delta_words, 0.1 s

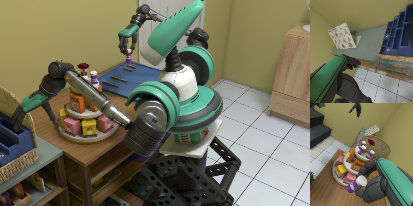R -117 674 1604, -4 98 -20, -68 -17 -71, 20, tips 15 31 124, 24 66 125, 6 66 125, -10 43 56, -22 42 51. L -379 664 959, 1 100 -1, 99 -1 16, 96, tips 15 12 123, 21 -106 124, 4 -106 125, -13 -107 122, -28 -104 102. Base. Camera 1753, 1 52 86, 100 -2 0

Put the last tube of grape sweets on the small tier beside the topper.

R left 42 up 24 near 33 ccw 4 close 15t502522492i498489496m500490496r500500500l501499501 L right 0 tipaway 0
